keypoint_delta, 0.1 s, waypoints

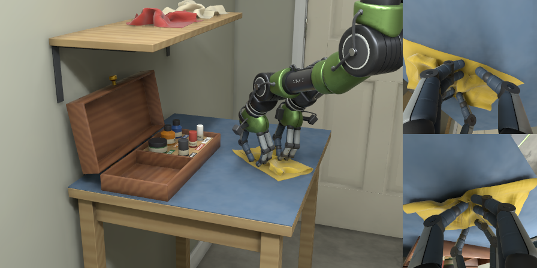R 230 541 1360, -19 97 -13, 37 -6 -93, 6, tips 0 -12 144, 12 10 145, -12 13 146. L 153 541 1330, 10 99 5, -67 3 74, 20, tips 0 19 145, 12 -18 147, -12 -18 147. Base. Camera 559, 0 33 94, 100 0 0

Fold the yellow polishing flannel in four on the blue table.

R500502500498499504501499496t500499501i500502501m500501501 L500489500496501503505500495t500504502i500495501m500500500
